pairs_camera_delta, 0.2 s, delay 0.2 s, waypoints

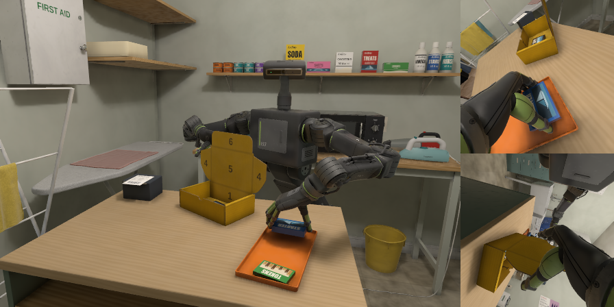R -74 9 1271, -5 66 -75, 100 4 -4, 96, tips 15 -17 120, 21 107 124, 4 112 123, -12 112 119, -28 109 99. L 176 212 925, 4 93 37, 91 12 -39, 94, tips 15 12 123, 21 -98 126, 4 -95 125, -13 -96 122, -28 -94 108. Base. Camera 445, 1 -98 -21

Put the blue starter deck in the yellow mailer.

R: position x=+0 y=+0 z=+1 rotation rx=+0.2 ry=+0.0 rz=-0.4 thumb thumb_x=+0 thumb_y=+0 thumb_z=+0 index index_x=+0 index_y=+5 index_z=-3 middle middle_x=+0 middle_y=+0 middle_z=-1 ring ring_x=+0 ring_y=+0 ring_z=+0 little little_x=+0 little_y=+0 little_z=+0 | L: position x=-48 y=-60 z=+29 rotation rx=+0.0 ry=+6.2 rz=+1.5 grip=-14 thumb thumb_x=+0 thumb_y=-17 thumb_z=+4 index index_x=+0 index_y=+5 index_z=+1 middle middle_x=+0 middle_y=+7 middle_z=+0 ring ring_x=+0 ring_y=+2 ring_z=+0 little little_x=+0 little_y=+0 little_z=+0 | base forward=+1 left=+0 turn_left=-0.1
